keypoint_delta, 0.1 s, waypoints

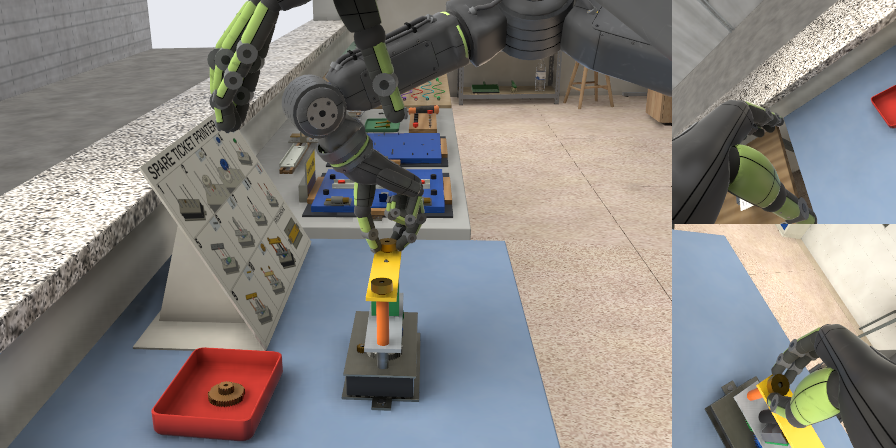R 58 362 962, 0 100 0, 92 0 40, 17, tips 15 30 124, 24 63 125, 6 61 125, -10 43 56, -22 42 50. L -19 104 553, 0 100 0, 100 0 -5, 96, tips 15 12 123, 21 -106 124, 4 -106 125, -13 -107 122, -28 -104 102. Base. Camera 513, -1 33 94, 100 3 0

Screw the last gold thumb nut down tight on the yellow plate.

R500499501498501493503500504t500498500i500503500m500502500r500500500l501499501 L500500499500500501500500501 B500500500
